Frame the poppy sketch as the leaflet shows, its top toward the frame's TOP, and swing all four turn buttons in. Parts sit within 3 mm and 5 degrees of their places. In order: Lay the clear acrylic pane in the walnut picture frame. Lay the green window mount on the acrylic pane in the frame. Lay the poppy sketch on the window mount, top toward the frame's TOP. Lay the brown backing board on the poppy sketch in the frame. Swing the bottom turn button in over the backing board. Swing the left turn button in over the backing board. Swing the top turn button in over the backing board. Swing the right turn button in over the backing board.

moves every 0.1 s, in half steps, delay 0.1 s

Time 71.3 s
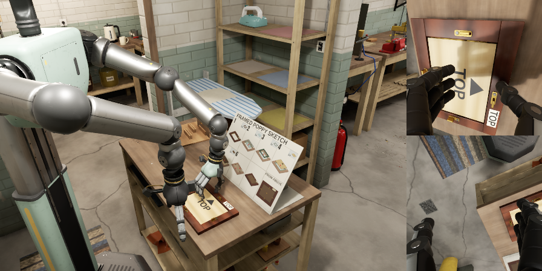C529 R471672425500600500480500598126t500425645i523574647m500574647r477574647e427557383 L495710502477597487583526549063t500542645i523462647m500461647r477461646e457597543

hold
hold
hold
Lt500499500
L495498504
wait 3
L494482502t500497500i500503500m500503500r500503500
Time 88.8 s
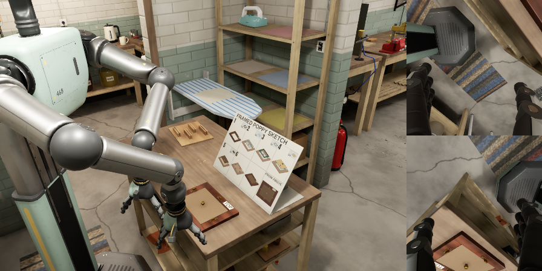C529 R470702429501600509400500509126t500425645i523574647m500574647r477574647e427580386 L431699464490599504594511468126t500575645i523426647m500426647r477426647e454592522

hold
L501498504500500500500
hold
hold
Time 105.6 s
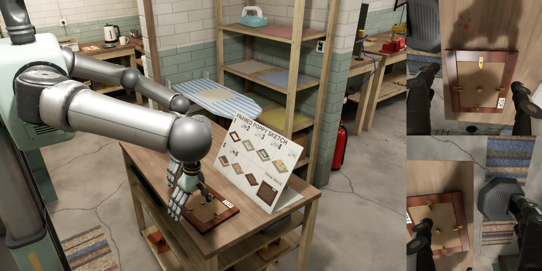C529 R479684451492600494419490442126t500423644i523574647m500574647r477574647e486581390 L469687507506600493583499556126t500573646i523431649m500426647r477426646e417597564

L475468508i500495498e506454521
L487484504e506476506
hold
hold
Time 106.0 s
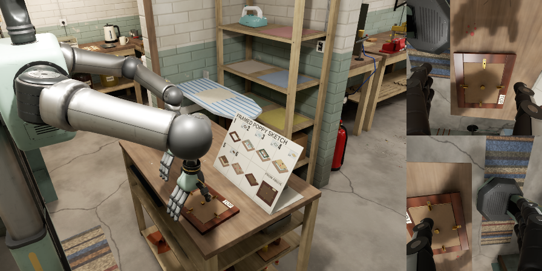C529 R479684451491599494419489442126t500424645i523574647m500574647r477574647e486580390 L466683508505600493583500556126t500575645i523426647m500426647r477426646e418591567

hold
hold
hold
R497500503
L496502501
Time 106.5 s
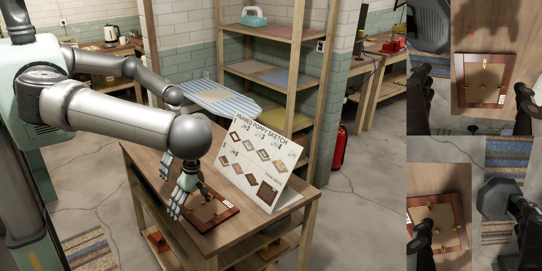C529 R479684451491599494419489442126t500424645i523574647m500574647r477574647e486580390 L466683508505600493583500556126t500575645i523426647m500426647r477426646e418591567

hold
R498500501
hold
hold
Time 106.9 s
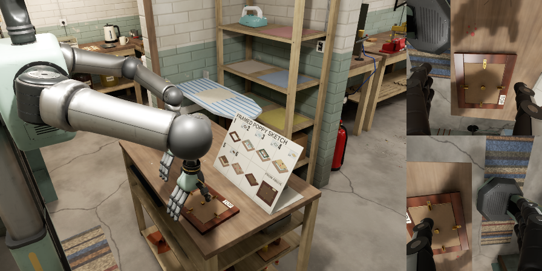C529 R479684451491599494419489442126t500424645i523574647m500574647r477574647e486581390 L466683508505600493583500556126t500575645i523426647m500426647r477426646e417591567

hold
hold
hold
hold
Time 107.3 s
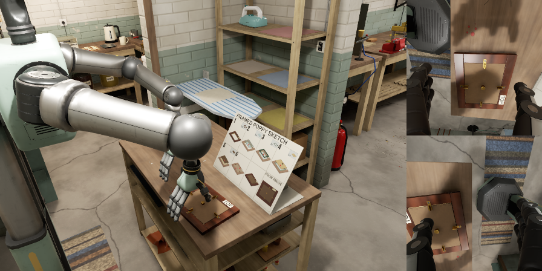C529 R479684451491599494419489442126t500424645i523574647m500574647r477574647e486581390 L466683508505600493583500556126t500575645i523426647m500426647r477426646e417591567

hold
hold
hold
hold
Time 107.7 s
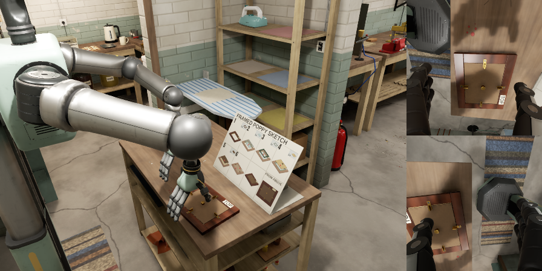C529 R479684451491599494419489442126t500424645i523574647m500574647r477574647e486581390 L466683508505600493583500556126t500575645i523426647m500426647r477426646e417591567

done
